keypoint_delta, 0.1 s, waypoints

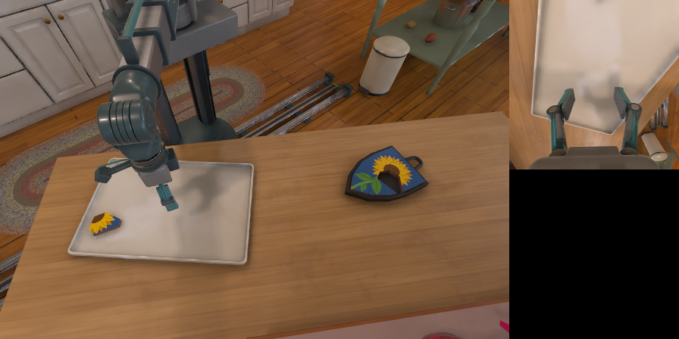R -205 535 306, 1 100 0, -36 0 93, 66. Camera 627, -1 82 57, 100 1 0

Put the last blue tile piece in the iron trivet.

R415505479498500505499500496
